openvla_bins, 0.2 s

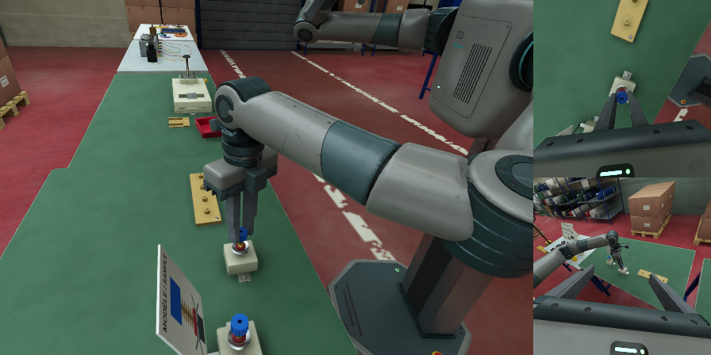R 151 -388 671, -49 81 -33, -69 -13 72, 128. L -50 106 583, -6 84 54, 70 -34 62, 25. Camera 496, 6 -84 -54

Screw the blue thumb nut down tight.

128 128 128 128 128 128 255 128 128 128 123 196 172 41
